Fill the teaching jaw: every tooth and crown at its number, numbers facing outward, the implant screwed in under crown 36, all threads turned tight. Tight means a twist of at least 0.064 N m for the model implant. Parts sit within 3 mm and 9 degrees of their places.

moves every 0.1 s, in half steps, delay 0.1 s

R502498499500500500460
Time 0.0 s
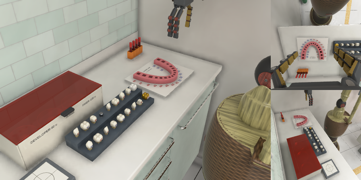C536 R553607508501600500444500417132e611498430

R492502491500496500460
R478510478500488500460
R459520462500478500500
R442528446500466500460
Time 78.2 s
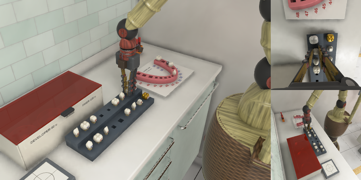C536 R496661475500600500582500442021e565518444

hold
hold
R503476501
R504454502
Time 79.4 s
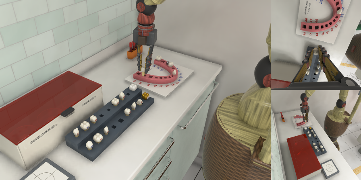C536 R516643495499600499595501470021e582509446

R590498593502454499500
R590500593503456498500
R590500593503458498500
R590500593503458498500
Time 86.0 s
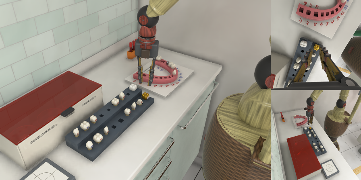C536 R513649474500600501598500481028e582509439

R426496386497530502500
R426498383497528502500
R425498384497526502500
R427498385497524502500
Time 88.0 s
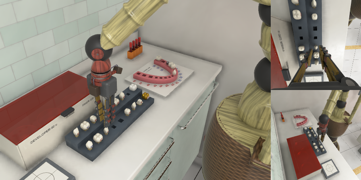C536 R476653419500600500582500442028e559518420

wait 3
R503512501
R504530500
R505546501
R503550501
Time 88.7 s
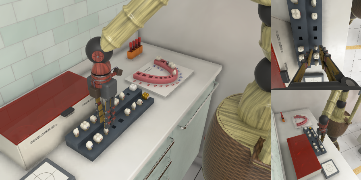C536 R476656419500600500582500442028e557519420

R503544501
R503530501
R503512501
hold
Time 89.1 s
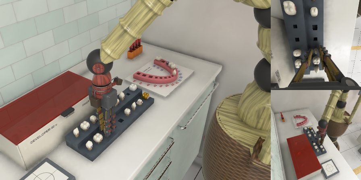C536 R476666419501600500582500442028e553523420

R503496501
R503496501499500503472
hold
R503496501500500500500
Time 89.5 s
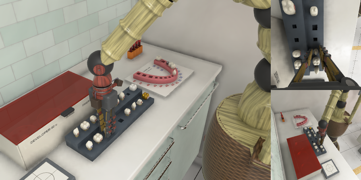C536 R476666419500600500582500442028e553523420

hold
hold
hold
hold
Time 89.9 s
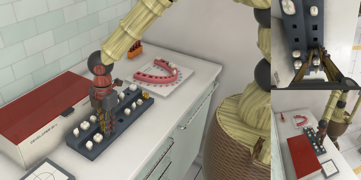C536 R476666419500600500582500442021e553524420

hold
hold
hold
hold
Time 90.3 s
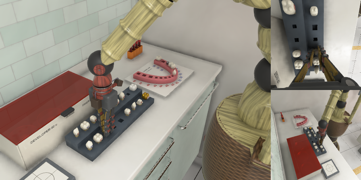C536 R476666419500600500582500442016e553524420

hold
R504476500
R505454501
R506424506
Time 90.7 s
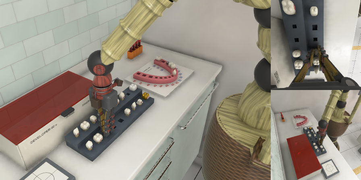C536 R476665419500600500582500442016e553523420

R516414516500502500500
R535416544500504500500
R557436573499504498500
R572460594499506498500
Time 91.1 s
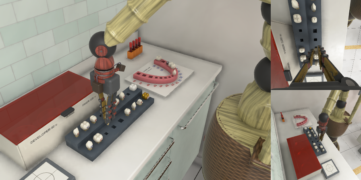C536 R479650422499600500581501441015e563515421

R576482601502506499500
R580496604502506499500
R580498604502506499500
R582498603502506499500
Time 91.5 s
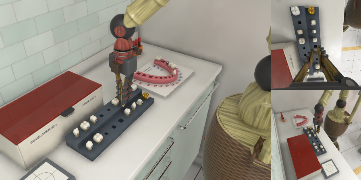C536 R494645442499600499579500438016e576509428

R580498604503506498500
R580498604503508498500
R580500604503508498500
R581500606502506499500
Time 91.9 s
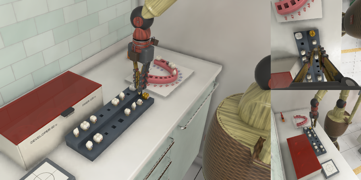C536 R512645465499600499575500434016e587506435

R581498606502506499500
R581498606502506499500
R582500603503508498500
R580500604502506496500
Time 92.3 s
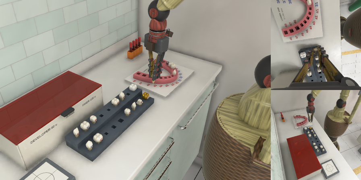C536 R526645484498600499573500431015e592506439

R580498604502506496500
R575500600
R572502590503504498500
R561504576503504498500
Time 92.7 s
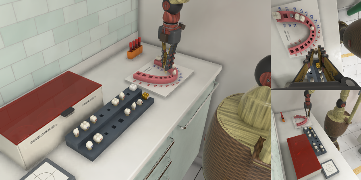C536 R542645504499600499570500428015e595506446

R546508559
R527518533
R510524513502500499500
R502518499
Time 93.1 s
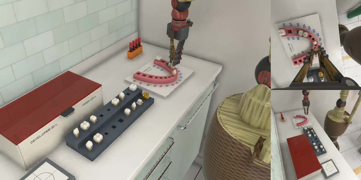C536 R551647516499600499568500427016e596508452

R501506497
hold
hold
hold
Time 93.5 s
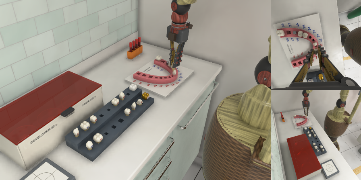C536 R552650517500600500568500427015e596509453

hold
hold
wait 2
R500498496
hold
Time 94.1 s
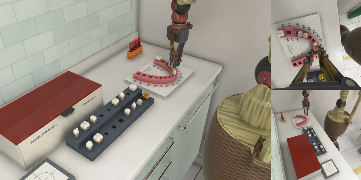C536 R551650517500600500568500427015e596509453

hold
R502496499
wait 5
R502502499
R502508499
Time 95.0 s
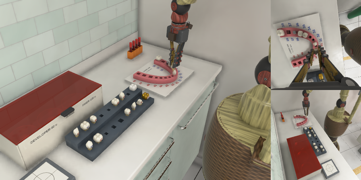C536 R551650516500600500568500427015e596509453

R502516499
R502520499
R501524497
R501524497
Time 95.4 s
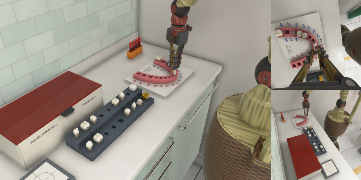C536 R551653517500600500568500427016e594510455

R502522499
R502520499
R502522499
R502526499
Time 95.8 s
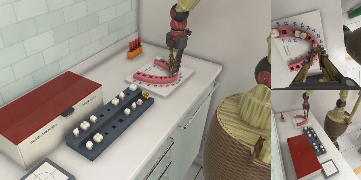C536 R551658516500600500568500427015e592512458

R502524499
R501518497
R501510497
R503504498
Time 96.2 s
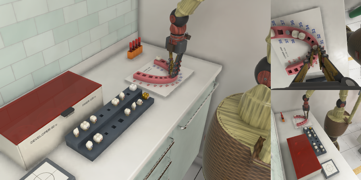C536 R551664517500600500568500427015e590514461

R503502498
Re489500516
hold
hold
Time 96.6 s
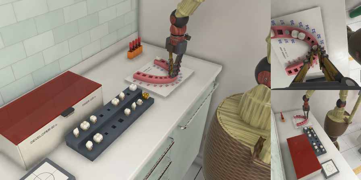C536 R551664516499600500568501427015e590514461

R503500498
R503498498500500500510
hold
hold
hold
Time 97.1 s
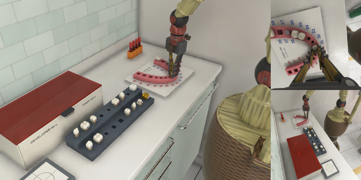C536 R551664517499600500568500427015e590514461

hold
hold
R501496497
hold
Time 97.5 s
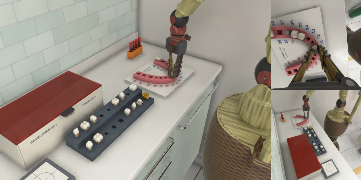C536 R551664516500600500568500427026e590514461

hold
hold
R502476499
R501454497
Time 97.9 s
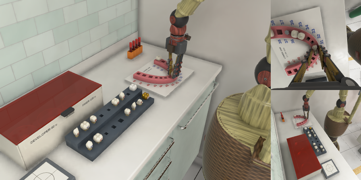C536 R551664516500600500568500427026e590514461

R492430486500498500500
R478424467500496500507
R454434439500496500500
R435458413500494500500
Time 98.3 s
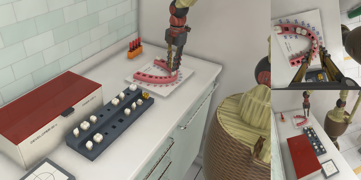C536 R548651512499600500570501428026e594509453

R424482399500492500500
R419492394498490501500
R419498394498490501500
R420498396498490501500
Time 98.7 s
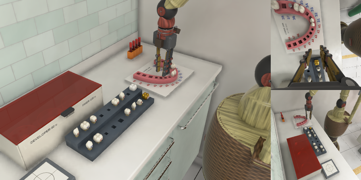C536 R532647492500600501573501432033e592506443

R422498395497490502500
R422496395497490502500
R423498397497492502500
R423498397497492502500
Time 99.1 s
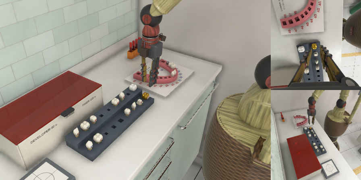C536 R516647472500600501578500437033e586507437

R428498401497492502500
R432498408497492502500
R443502422
R454506439498496501500
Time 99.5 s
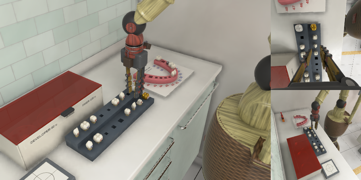C536 R501647452500600501581500441033e579508432

R474514464
R492522486
R502516499
hold
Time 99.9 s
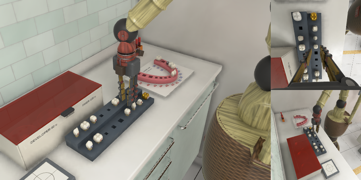C536 R496651446501600501582500442033e573511430

hold
hold
hold
R501498502
R502498503
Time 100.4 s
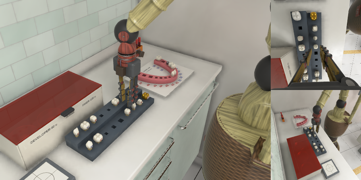C536 R496651446500600500582500442033e573511430

hold
hold
hold
hold
hold
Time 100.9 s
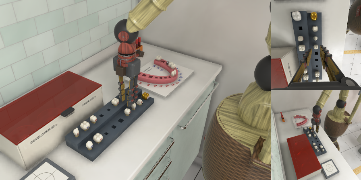C536 R496651446500600500582500442033e572511430

hold
R503514501
R504534500
R504552500
R501556502
R503550501
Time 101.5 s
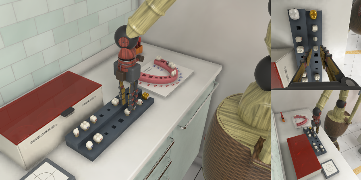C536 R496658446500600500582500442033e569514431

R504536500
R504514500
hold
R503496501
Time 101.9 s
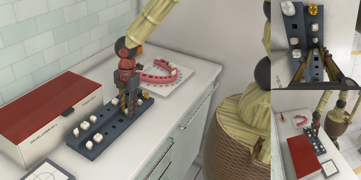C536 R496666446500600500582500442033e564517432

R503498501499500503467
R501498502
R503496501500500500500
hold
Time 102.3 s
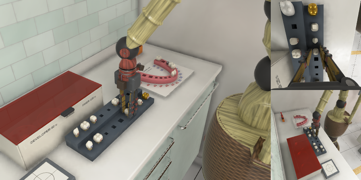C536 R496666446499600500582501442033e564517432

hold
hold
hold
hold
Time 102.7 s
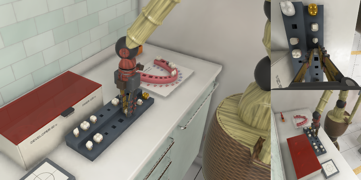C536 R496666446500600500582500442021e564517432

hold
hold
hold
hold
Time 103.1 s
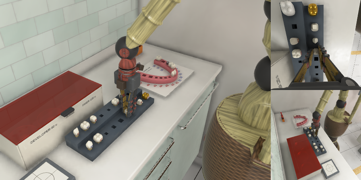C536 R496666446500600500582500442021e564517432

R503476501
R504450502500502500500
R509420511500510500500
R519406524500518500500
R537416555500530500500
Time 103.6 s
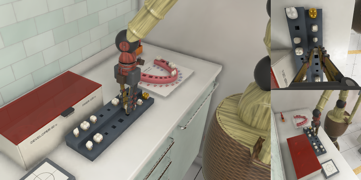C536 R496658447500600500580501440021e570513431

R555438586499540498500
R567466609499546498500
R570484619499550498500
R575496618501554497500
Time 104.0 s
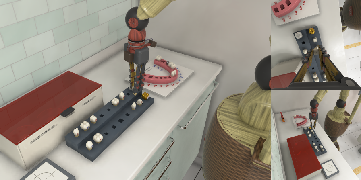C536 R506645462499600499563500422021e582507434

R575498618502556499500
R574500617503554498500
R574500617503552498500
R572500613502548499500
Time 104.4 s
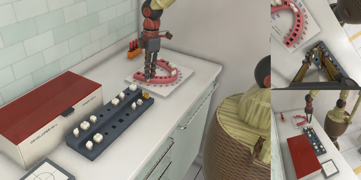C536 R520644486499600499529499404021e587507441

R568500606502540499500
R558502591501530497500
R547506572502522496500
R527518542503512498500
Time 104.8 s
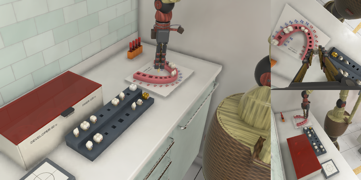C536 R534645508499600499500499400021e590508451

R512524516
R503518501
hold
hold
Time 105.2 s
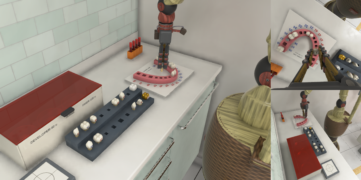C536 R537649512500600500496500400021e589510453

hold
hold
R502498499
hold
hold
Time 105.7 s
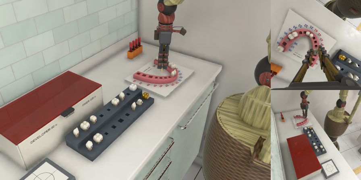C536 R536649512500600500496500400021e589510453

hold
R502502499
R502508499
R502518499
R502524499
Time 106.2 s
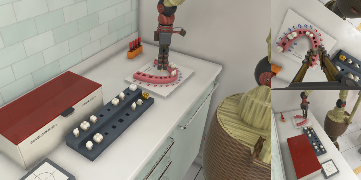C536 R536651512500600500496500400021e589510454

R502530499
R502528499
R502524499
R503520498
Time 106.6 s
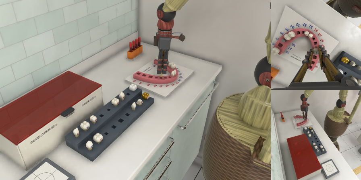C536 R536657512500600500496500400021e586513456

R502522499
R502526499
R502524499
R502518499
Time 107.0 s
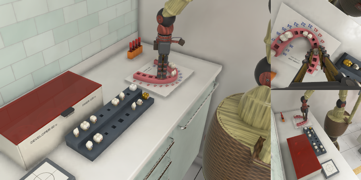C536 R536662512500600500496500400021e584515459

R502510499
R502504499
R502506499
hold
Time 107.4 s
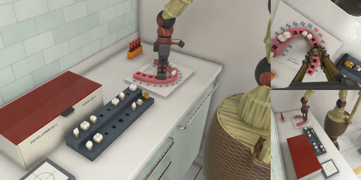C536 R536664512500600500496500400021e583516460

hold
R502502499
R502498499500500500510
hold
hold
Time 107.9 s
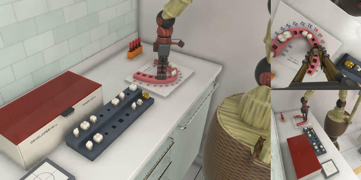C536 R536664512500600500496500400021e583516460

hold
hold
hold
R503496498
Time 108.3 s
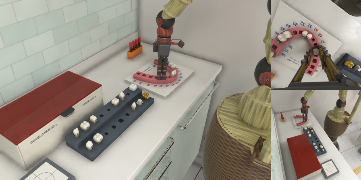C536 R536664512500600500496500400031e583516460

hold
hold
hold
R502474499
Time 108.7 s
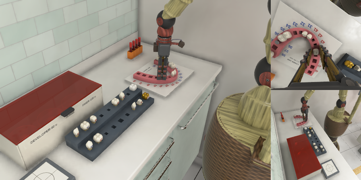C536 R536664512500600500496500400031e583516460

R500450496500498500500
R491426480500484500500
R478422455500468500495
R457438423500450500500
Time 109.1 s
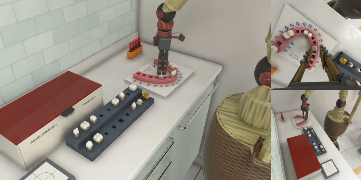C536 R535654510500600500503500400031e586512455

R443464396500434500500
R434486381499426498500
R432492380498424501500
R436498384497428502500
